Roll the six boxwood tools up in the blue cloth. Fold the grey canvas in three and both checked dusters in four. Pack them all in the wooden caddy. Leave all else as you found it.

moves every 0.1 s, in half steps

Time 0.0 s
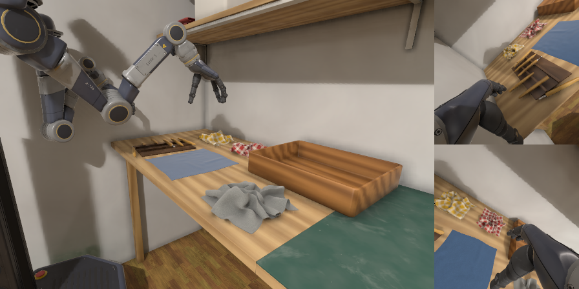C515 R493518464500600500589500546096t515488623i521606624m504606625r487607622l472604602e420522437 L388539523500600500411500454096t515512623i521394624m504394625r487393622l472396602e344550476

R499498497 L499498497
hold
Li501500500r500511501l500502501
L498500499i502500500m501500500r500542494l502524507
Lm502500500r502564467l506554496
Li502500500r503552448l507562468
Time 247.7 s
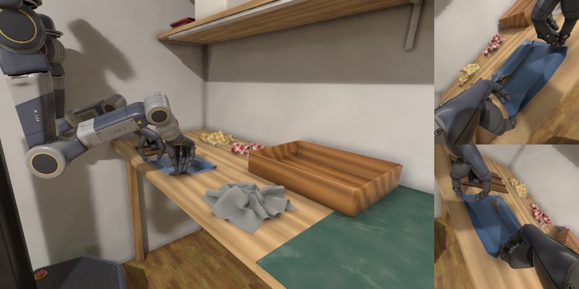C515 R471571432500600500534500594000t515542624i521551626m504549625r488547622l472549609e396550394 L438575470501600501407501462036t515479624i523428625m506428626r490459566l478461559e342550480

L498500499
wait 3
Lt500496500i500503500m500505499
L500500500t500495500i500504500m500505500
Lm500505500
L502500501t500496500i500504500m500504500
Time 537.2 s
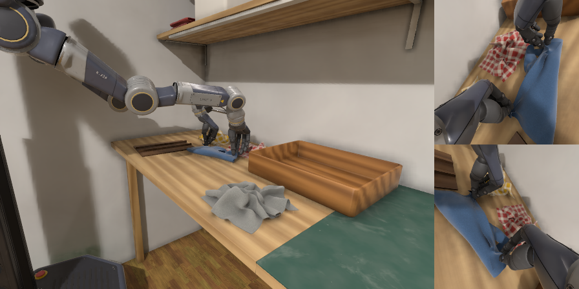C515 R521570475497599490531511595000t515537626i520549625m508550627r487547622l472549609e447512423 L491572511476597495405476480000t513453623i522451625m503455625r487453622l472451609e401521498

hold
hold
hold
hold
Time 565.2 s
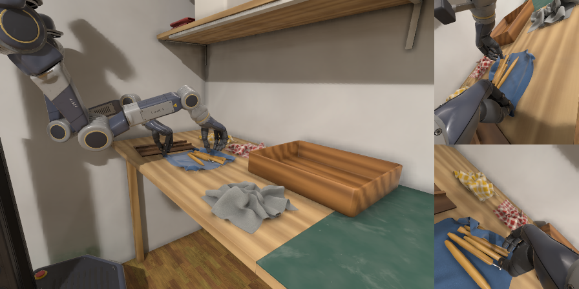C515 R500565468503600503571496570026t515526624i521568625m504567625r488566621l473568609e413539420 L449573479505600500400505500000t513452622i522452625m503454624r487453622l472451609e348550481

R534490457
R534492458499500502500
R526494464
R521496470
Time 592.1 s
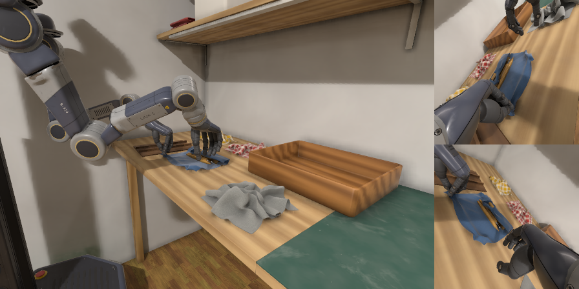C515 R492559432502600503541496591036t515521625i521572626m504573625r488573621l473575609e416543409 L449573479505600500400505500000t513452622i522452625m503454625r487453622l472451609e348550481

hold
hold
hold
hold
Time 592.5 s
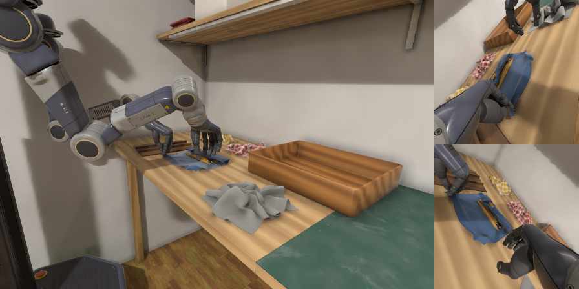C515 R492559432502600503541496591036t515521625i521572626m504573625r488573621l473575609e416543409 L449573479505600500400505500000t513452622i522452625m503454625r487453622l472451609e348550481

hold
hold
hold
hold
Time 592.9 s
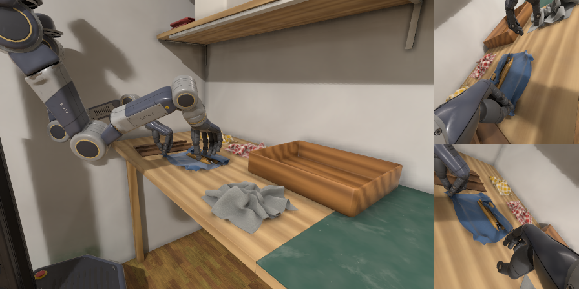C515 R492559432502600503541496591036t515521625i521572626m504573625r488573621l473575609e416543409 L449573479505600500400505500000t513452622i522452625m503454625r487453622l472451609e348550481

hold
hold
hold
hold
hold
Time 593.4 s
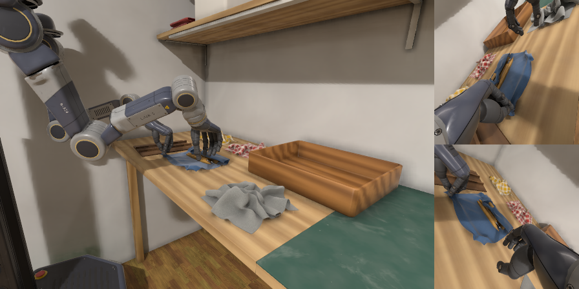C515 R492559432502600503541496591036t515521625i521572626m504573625r488573621l473575609e416543409 L449573479505600500400505500000t513452622i522452625m503454625r487453622l472451609e348550481

hold
hold
hold
hold
hold
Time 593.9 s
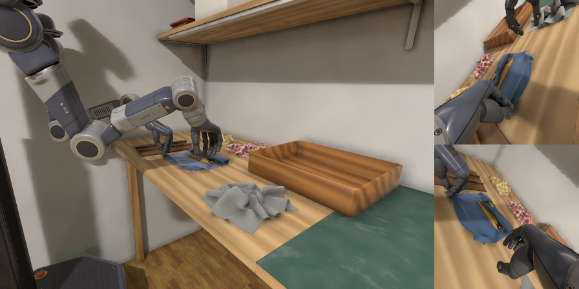C515 R492559432502600503541496591036t515521625i521572626m504573625r488573621l473575609e416543409 L449573479505600500400505500000t513452622i522452625m503454625r487453622l472451609e348550481

hold
hold
hold
hold
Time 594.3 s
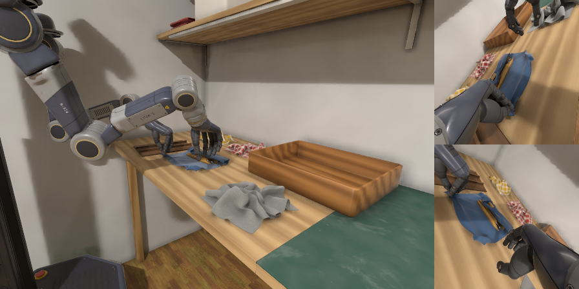C515 R492559432502600503541496591036t515521625i521572626m504573625r488573621l473575609e416543409 L449573479505600500400505500000t513452622i522452625m503454625r487453622l472451609e348550481

hold
hold
hold
hold
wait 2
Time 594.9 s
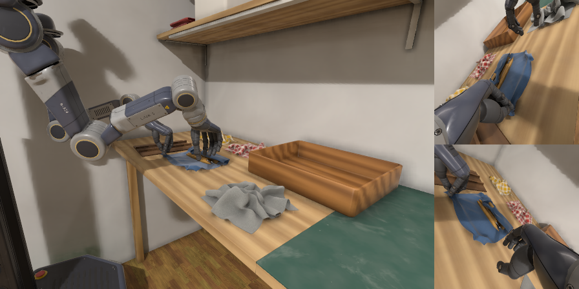C515 R492559432502600503541496591036t515521625i521572626m504573625r488573621l473575609e416543409 L449573479505600500400505500000t513452622i522452625m503454625r487453622l472451609e348550481

hold
hold
hold
hold
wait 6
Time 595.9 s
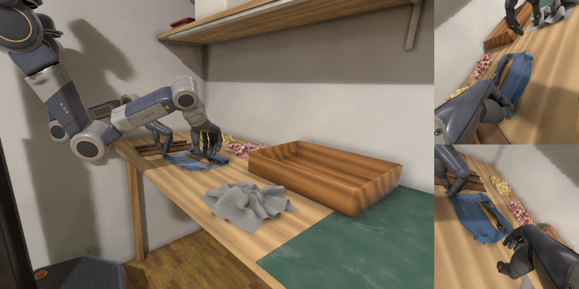C515 R492559432502600503541496591036t515521625i521572626m504573625r488573621l473575609e416543409 L449573479505600500400505500000t513452622i522452625m503454625r487453622l472451609e348550481

hold
hold
hold
hold
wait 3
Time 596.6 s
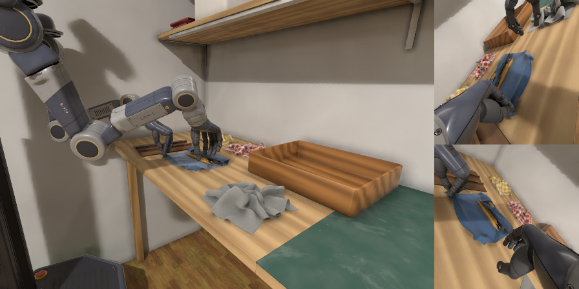C515 R492559432502600503541496591036t515521625i521572626m504573625r488573621l473575609e416543409 L449573479505600500400505500000t513452622i522452625m503454625r487453622l472451609e348550481

hold
hold
hold
hold
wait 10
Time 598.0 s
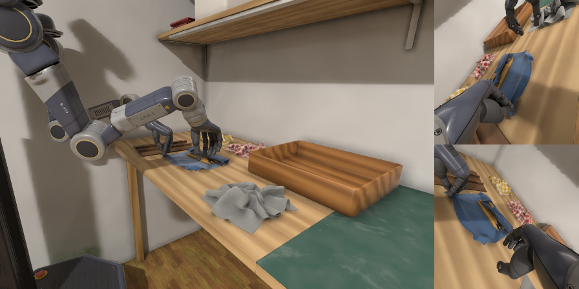C515 R492559432502600503541496591036t515521625i521572626m504573625r488573621l473575609e416543409 L449573479505600500400505500000t513452622i522452625m503454625r487453622l472451609e348550481

hold
hold
hold
hold
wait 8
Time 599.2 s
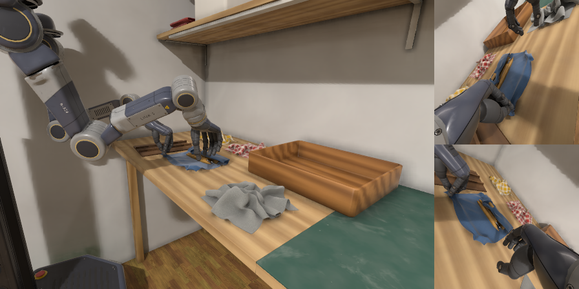C515 R492559432502600503541496591036t515521625i521572626m504573625r488573621l473575609e416543409 L449573479505600500400505500000t513452622i522452625m503454625r487453622l472451609e348550481

hold
R495500502500492500500
R492502507499486502500
R488504510499482502500
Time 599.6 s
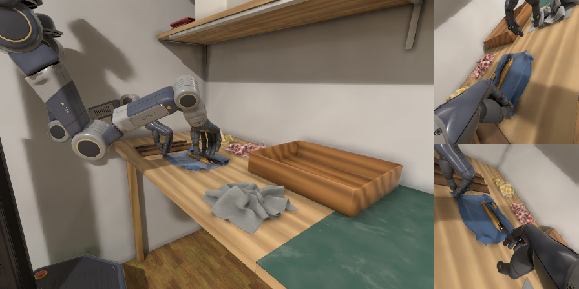C515 R491560433501600503534497594036t515521625i521572626m504573625r488573621l473575609e417542409 L449573479505600500400505500000t513452622i522452625m503454625r487453622l472451609e348550481

R488504512498478499500
R487504514498474499500
R484506514500472500500
R482506514499472502500
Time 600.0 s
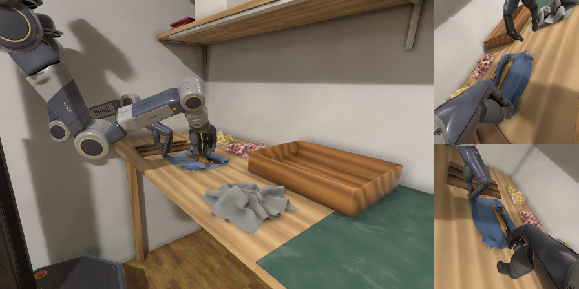C515 R488561436500600502515498599036t515521625i521572626m504573625r488573621l473575609e418542410 L449573479505600500400505500000t513452622i522452625m503454625r487453622l472451609e348550481

R484506514497472501500
R486506515498472499500
R484506514500472500500
R485506513500472500500
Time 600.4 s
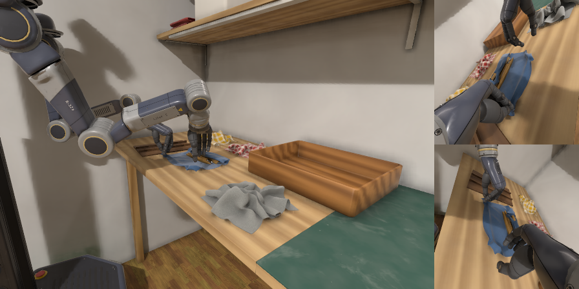C515 R485563439500600501493499600036t515521625i521572626m504573625r488573621l473575609e421541410 L449573479505600500400505500000t513452622i522452625m503454625r487453622l472451609e348550481

R487508514498474499500
R487508514500474500500
R486508515500474500500
R488508516500472500500
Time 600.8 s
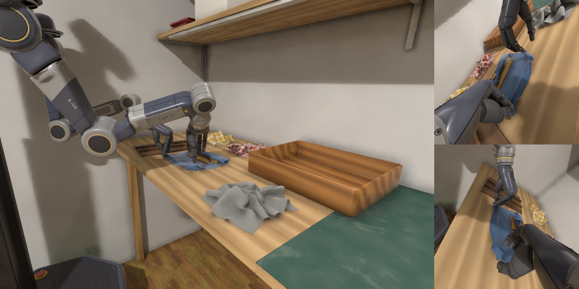C515 R482565442500600500473500596036t515521625i521572626m504573625r488573621l473575609e423540410 L449573479505600500400505500000t513452622i522452625m503454625r487453622l472451609e348550481

R486508515500470500500
R486508515500472500500
R486508515500474500500
R489510514500476500500
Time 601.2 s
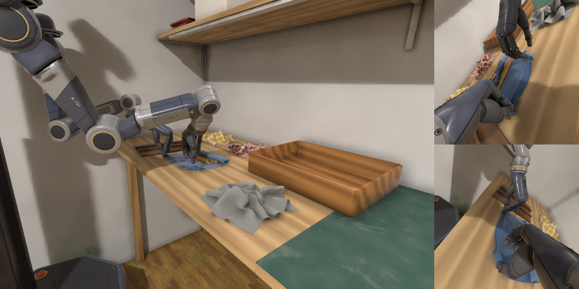C515 R480567446500600500453500588036t515521625i521572626m504573625r488573621l473575609e425538411 L449573479505600500400505500000t513452622i522452625m503454625r487453622l472451609e348550481

R490510511500478500500
R492510507500484500500
R496510505500490500500
R496510503
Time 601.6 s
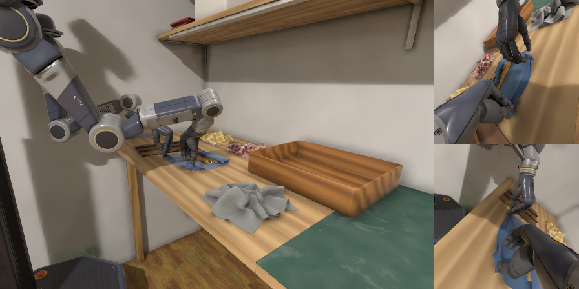C515 R479570448500600500443500582036t515521625i521572626m504573625r488573621l473575609e426537411 L449573479505600500400505500000t513452622i522452625m503454625r487453622l472451609e348550481

R498512499
R498514499
R498514499e496500505
R498512499
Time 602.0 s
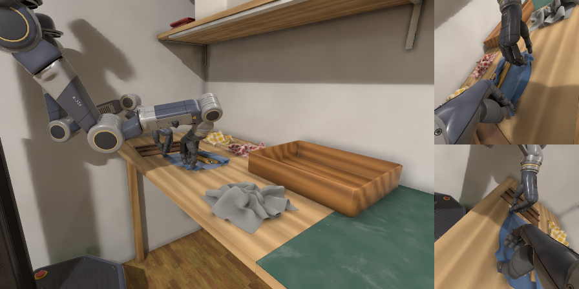C515 R479573447499600500444500583036t515521625i521572626m504573625r488573621l473575609e426538411 L449573479505600500400505500000t513452622i522452625m503454625r487453622l472451609e348550481

R497510501
R498510499
R498508499
hold
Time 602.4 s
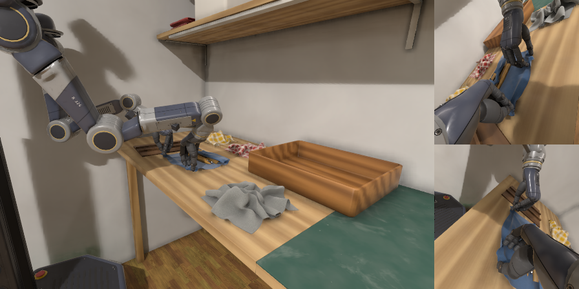C515 R479575448500600500444500583036t515521625i521572626m504573625r488573621l473575609e425538411 L449573479505600500400505500000t513452622i522452625m503454625r487453622l472451609e348550481

hold
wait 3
R498500499504500502500t500506500i500494500m500495500r500495500l500495500
R498502499
R498502499504500502500i500494500m500495500l500495500
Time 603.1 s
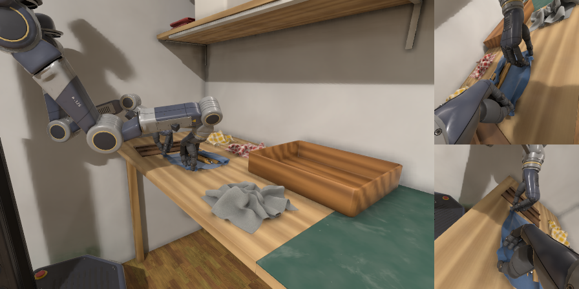C515 R479575447499600501444499583030t515524625i521568626m504569625r488569621l473572609e425538411 L449573479505600500400505500000t513452622i522452625m503454625r487453622l472451609e348550481

Rt500506500i500494500m500495500r500495500l500495500
Rt500506500i500494500m500495500l500495500
Rt500506500i500494500m500495500r500495500l500495500
R498502499502500501500t500506500i500494500m500495500r500495500l500495500
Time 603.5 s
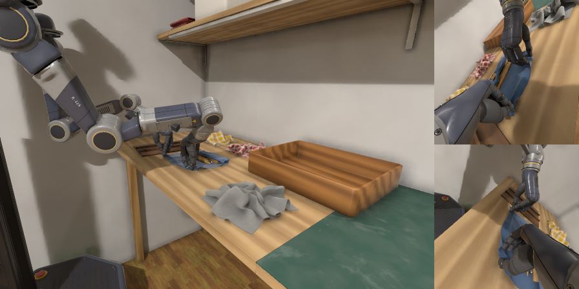C515 R479575447499600502444498583018t515530625i521561626m504563625r488564621l472566609e425538411 L449573479505600500400505500000t513452622i522452625m503454625r487453622l472451609e348550481

Rt500506500i500494500m500495500r500495500l500495500
R498502499501500503500t500506500i500493500m500495500r500495500l500495500
R498504499503500504500t501507500i500493500m500494500r500495500l500495500
R498504499504500502500t501507499i500493499m500494500r500495500l500495500
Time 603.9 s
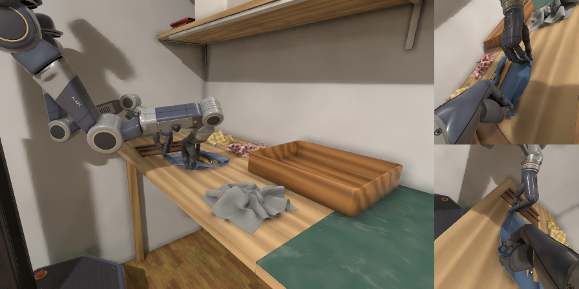C515 R479575447498600503444496583005t514536625i521554626m504557626r488558621l472560609e426538411 L449573479505600500400505500000t513452622i522452625m503454625r487453622l472451609e348550481

R498504499504500502500t501507499i500493498m500494500r500495500l500495500
Rt500508499m500494499r500495500l500495500
R497504501502500501500t500503500m500494500r500495500l500495500
R497504501502500501500t501507498m500498499r500493500l500494500
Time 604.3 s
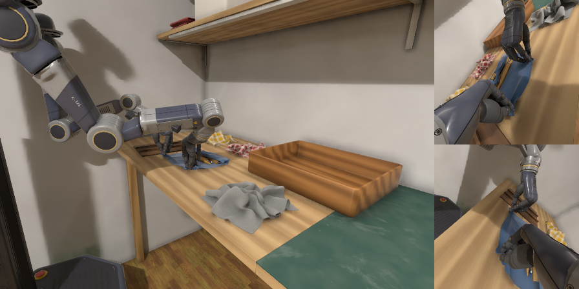C515 R479575447497600505444494583000t514538626i521552626m504551626r488552622l472554609e426538411 L449573479505600500400505500000t513452622i522452625m503454625r487453622l472451609e348550481

Rt502519493i499489496m501495497r500495500
Rt504529487i498483493m501493495
Rt504532485i498481492m501492496
hold
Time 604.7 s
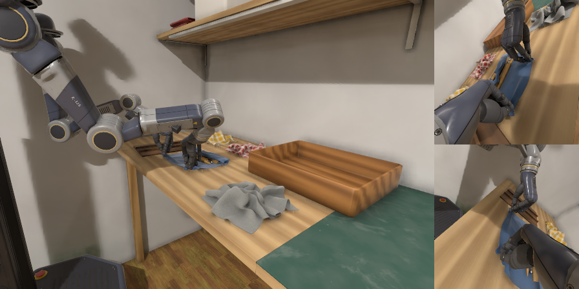C515 R479575447497600505444494583000t514540625i520551626m504550625r488547622l472549609e426538411 L449573479505600500400505500000t513452622i522452625m503454625r487453622l472451609e348550481

hold
R500498500 L500496500
R501492503 L501492503
R501486503 L503490504
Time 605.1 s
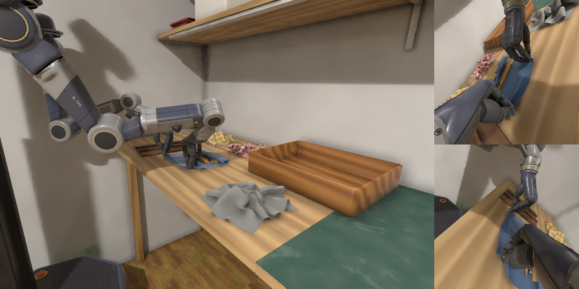C515 R479574448496600505444494583000t513540625i519551626m504550625r488547622l472549609e426538411 L449572479505600500400505500000t513452622i522452625m503454625r487453622l472451609e348550481

R501482503 L503490504499500502500
R502480501 L501488503
R502480501i500482492 L501488503
R502484501 L504490502502500501500
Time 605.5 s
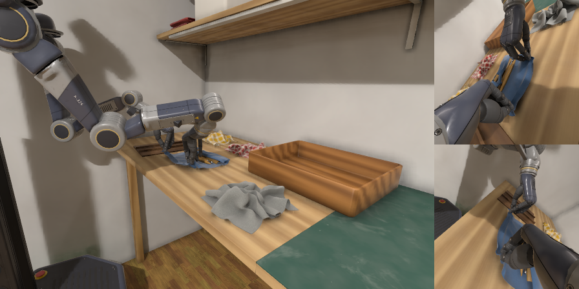C515 R480570448496600505444494583000t514540625i520551626m504550625r488547622l472549609e427537412 L450569480504600500400504500000t513452622i522452625m503454625r487453622l472451609e350550482

R501488503 L502494501
L500496500
hold
hold
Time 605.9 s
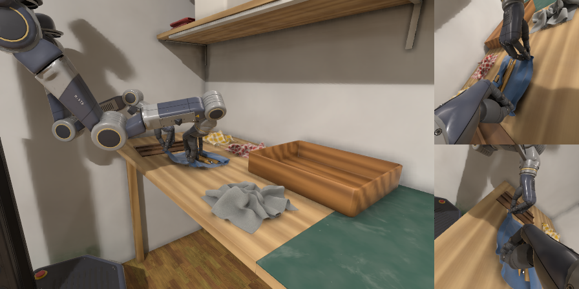C515 R480569448496600505444494583000t514540625i520551626m504550625r488547622l472549609e428536412 L451569480504600501400504500000t513452622i522452625m503454625r487453622l472451609e352550483

hold
hold
hold
hold
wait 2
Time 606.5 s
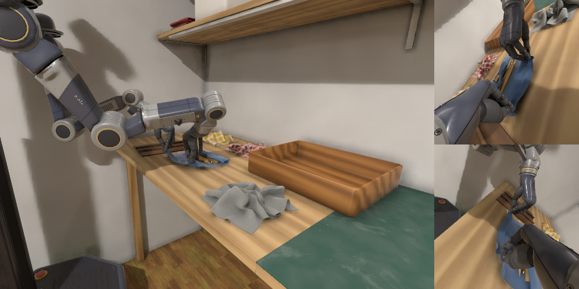C515 R480569448496600505444494583000t514540625i520551626m504550625r488547622l472549609e428536412 L451569480504600501400504500000t513452622i522452625m503454625r487453622l472451609e352550483

hold
hold
hold
hold
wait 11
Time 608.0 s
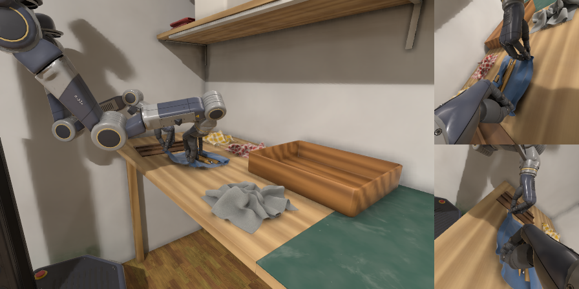C515 R480569448496600505444494583000t514540625i520551626m504550625r488547622l472549609e428536412 L451569480504600501400504500000t513452622i522452625m503454625r487453622l472451609e352550483

hold
hold
hold
hold
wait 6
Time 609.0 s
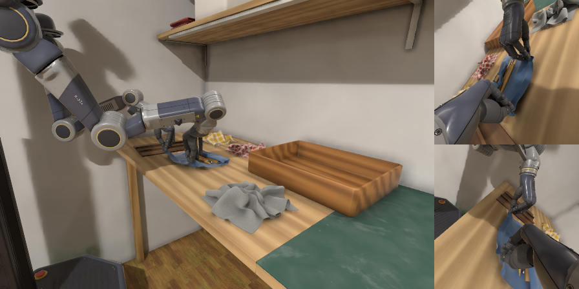C515 R480569448496600505444494583000t514540625i520551626m504550625r488547622l472549609e428536412 L451569480504600501400504500000t513452622i522452625m503454625r487453622l472451609e352550483

hold
hold
hold
hold
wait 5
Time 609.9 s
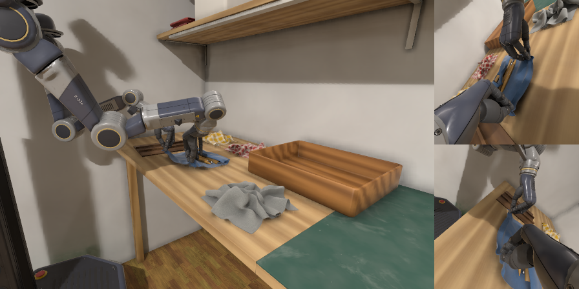C515 R480569448496600505444494583000t514540625i520551626m504550625r488547622l472549609e428536412 L451569480504600501400504500000t513452622i522452625m503454625r487453622l472451609e352550483

hold
hold
hold
hold
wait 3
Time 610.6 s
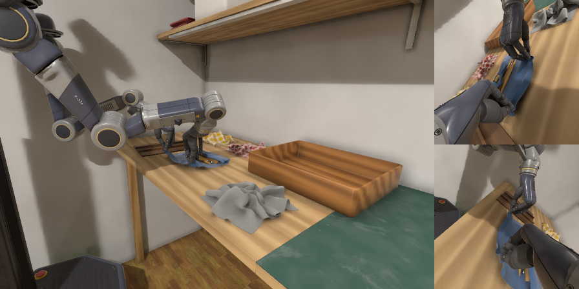C515 R480569448496600505444494583000t514540625i520551626m504550625r488547622l472549609e428536412 L451569480504600501400504500000t513452622i522452625m503454625r487453622l472451609e352550483

hold
hold
hold
hold
hold
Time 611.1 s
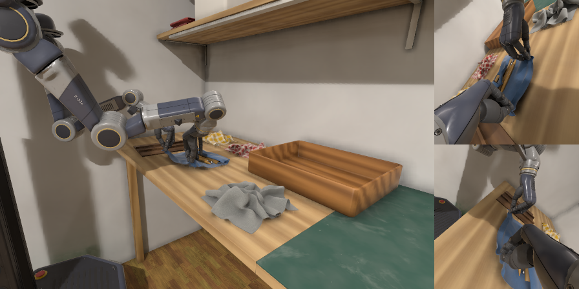C515 R480569448496600505444494583000t514540625i520551626m504550625r488547622l472549609e428536412 L451569480504600501400504500000t513452622i522452625m503454625r487453622l472451609e352550483

hold
hold
hold
hold
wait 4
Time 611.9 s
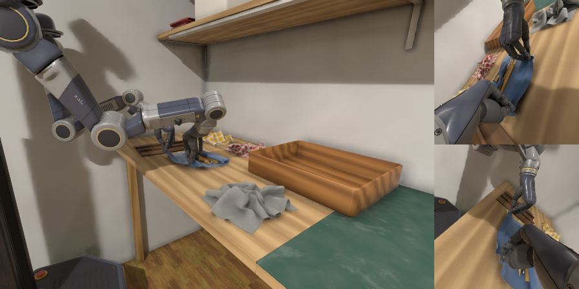C515 R480569448496600505444494583000t514540625i520551626m504550625r488547622l472549609e428536412 L451569480504600501400504500000t513452622i522452625m503454625r487453622l472451609e352550483

hold
hold
hold
hold
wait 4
